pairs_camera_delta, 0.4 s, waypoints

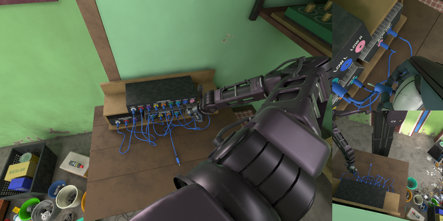R 113 21 738, -72 27 64, 69 21 69, 2, tips 15 28 90, 16 48 91, 6 37 53, -9 36 47, -18 35 42. Base. Head -41 54. Camera 745, 0 -59 -81

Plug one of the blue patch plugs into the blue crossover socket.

position x=-8 y=-18 z=+13 rotation rx=-0.3 ry=+4.8 rz=+9.0 grip=-2 thumb thumb_x=+1 thumb_y=+6 thumb_z=-3 index index_x=+1 index_y=-6 index_z=-3 middle middle_x=+0 middle_y=+0 middle_z=+0 ring ring_x=+0 ring_y=+0 ring_z=+0 little little_x=+0 little_y=+0 little_z=+0 | base forward=+0 left=+0 turn_left=+0.0 | head pan=+0.1 tilt=+0.0
